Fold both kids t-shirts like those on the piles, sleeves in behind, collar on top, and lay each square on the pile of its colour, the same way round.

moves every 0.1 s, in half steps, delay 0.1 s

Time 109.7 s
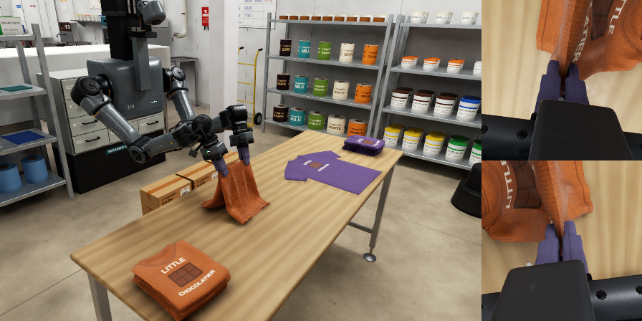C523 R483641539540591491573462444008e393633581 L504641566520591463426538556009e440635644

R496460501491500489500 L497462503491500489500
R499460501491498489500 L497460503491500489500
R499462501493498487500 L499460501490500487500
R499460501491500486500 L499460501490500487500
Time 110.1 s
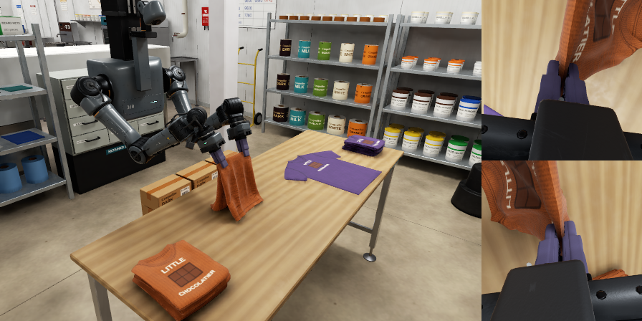C523 R482632539548586485570452447008e392634582 L503632567527586457430548553009e439636645

R497460503490500487500 L497462503491500489500
R496462501491500489500 L497462503491500489500
R497462500491500489500 L499462501493500487500
R499464501490500487500 L497464500493500487500
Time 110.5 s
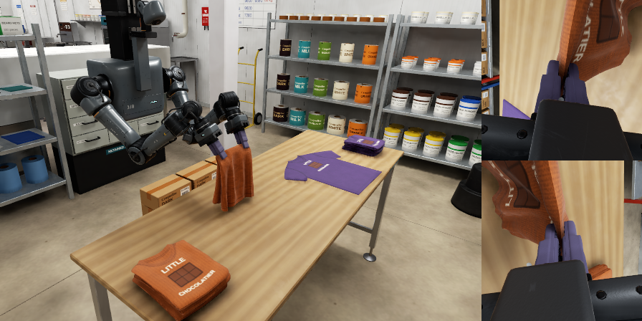C523 R481624540555581480566443450008e391636582 L502624567534581452434557549009e439637647

R499468501490500487500 L497468500491500489500
R497470500493500487500 L497472503491500489500
R497474500493500487500 L499474501490500487500
R499480501491500489500 L499478501491500489500
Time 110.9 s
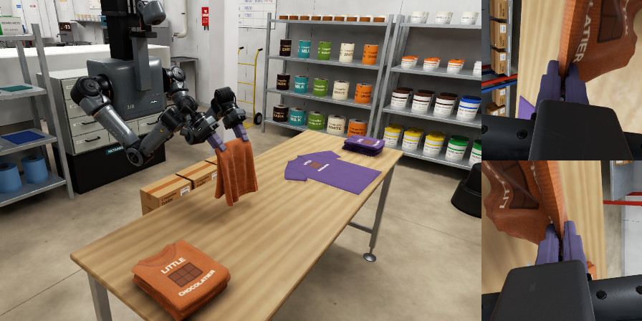C523 R481616540563573474559433455008e389637581 L502616568542573447441567545009e440638649

R499488501 L499488501496502493500
L500496500
hold
hold
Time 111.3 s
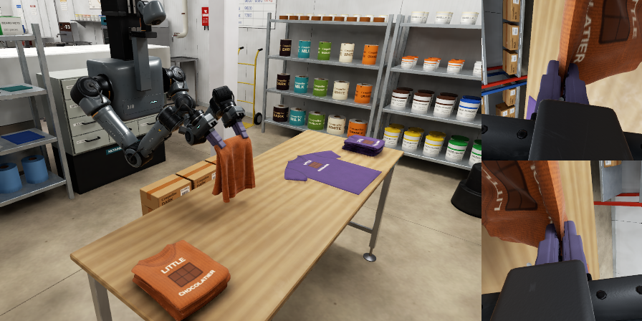C523 R480614540566570472557430457008e388638580 L502614568545570444444571543009e441639651

hold
hold
hold
hold
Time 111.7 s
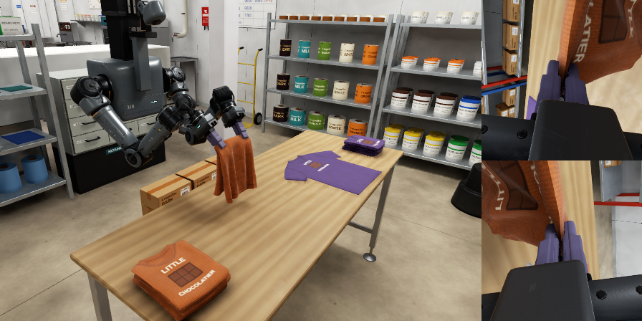C523 R481614540566570472557430457008e388638580 L502614568545570444444571543009e441639651

hold
R500500500499500499500
hold
hold
